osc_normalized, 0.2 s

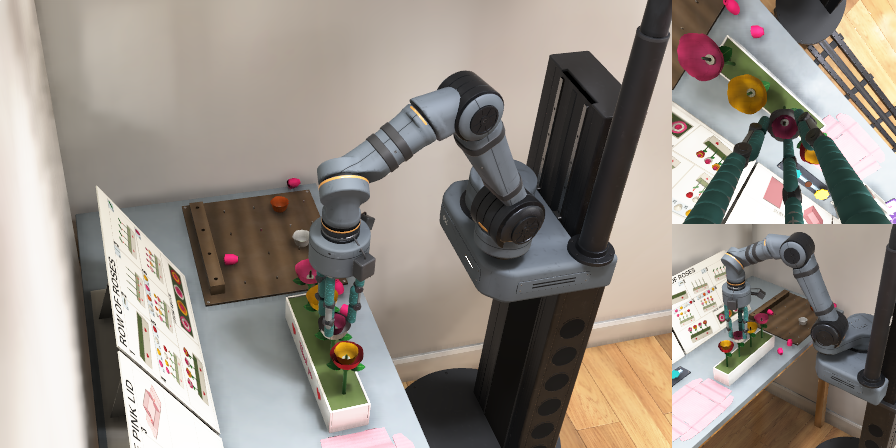R 460 216 165, 0 -1 -100, -100 6 0, 45. Base. Camera 821 1331 1332, -23 -74 -63, -96 27 5

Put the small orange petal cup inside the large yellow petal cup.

[-0.002, -0.006, 0.149, 0.000, 0.000, 0.000, 0.30, 0.000, 0.000, 0.000]
